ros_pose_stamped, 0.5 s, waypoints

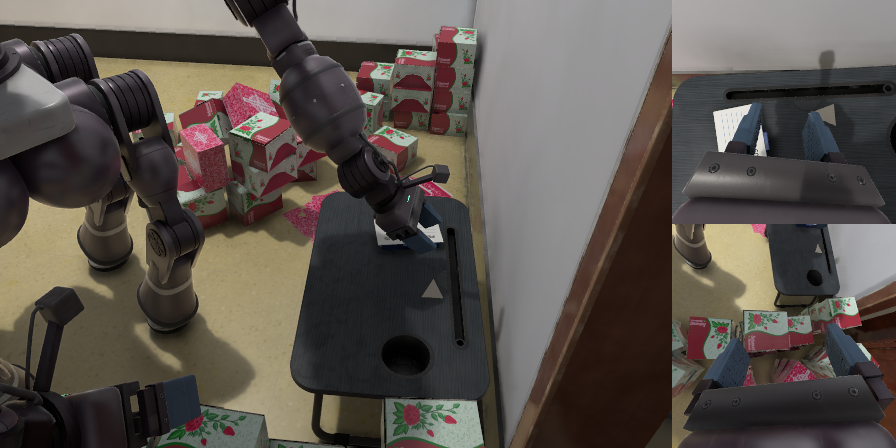R 625 -69 483, -20 72 -66, 72 56 40, 94. L 546 505 285, 53 43 -73, 47 -86 -17, 52. Camera 959 -142 950, -54 54 -65, 71 70 -1
right_pose: {position: {x: 0.6253, y: -0.0693, z: 0.4826}, orientation: {x: -0.328, y: -0.851, z: -0.331, w: 0.243}}
right_gripper: {position: 0.0940}
left_pose: {position: {x: 0.5464, y: 0.5053, z: 0.2847}, orientation: {x: -0.909, y: -0.201, z: -0.326, w: 0.165}}
left_gripper: {position: 0.0517}

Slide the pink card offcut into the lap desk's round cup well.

right_pose: {position: {x: 0.6254, y: -0.0693, z: 0.4829}, orientation: {x: -0.328, y: -0.851, z: -0.331, w: 0.242}}
left_pose: {position: {x: 0.5966, y: 0.4684, z: 0.2724}, orientation: {x: -0.916, y: -0.030, z: -0.351, w: 0.192}}
